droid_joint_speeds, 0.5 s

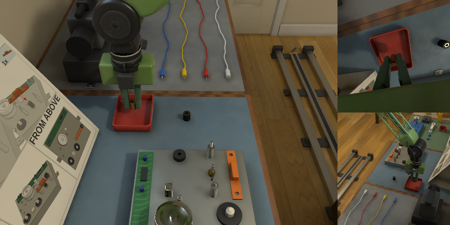R joints 3 48 87 0 46 -93, 960 -46 34, 0 0 -100, -100 0 0, 17. Torso joints 531. Base. Camera 851 473 540, 3 -70 -71, -100 -3 -1

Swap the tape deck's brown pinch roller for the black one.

[0.00, 0.04, 0.02, 0.00, -0.06, 0.00, 1.00, 0.001, 0.000, 0.000, 0.000]
